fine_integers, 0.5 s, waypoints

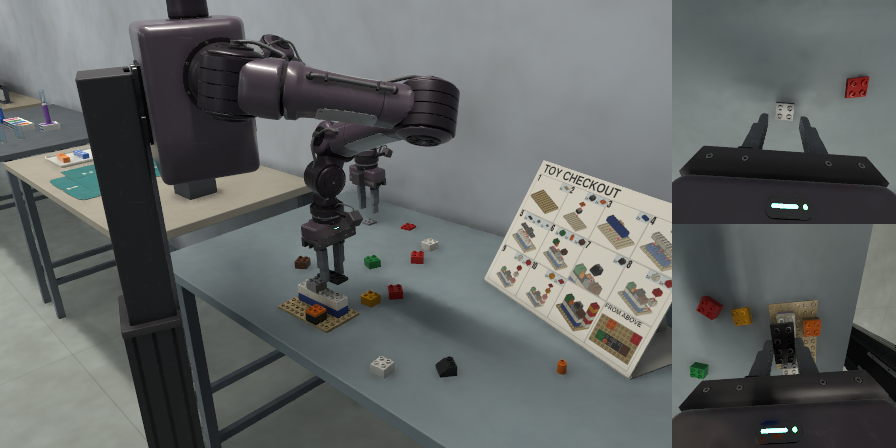R 263 -68 98, 0 0 -100, -92 -38 0, 31. L 541 371 52, -1 -1 -100, 28 -96 0, 44. Base. Camera -100 -1141 658, 31 88 -37, 93 -36 -7
26299,-6824,9840,-26108,17462,32,3069,54111,37133,5167,31045,4430,-105,4437,0,0,0

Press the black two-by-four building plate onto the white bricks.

26105,-6791,9892,-26108,17454,14,2132,53991,37239,5251,31068,4437,8,4437,36,-26,2
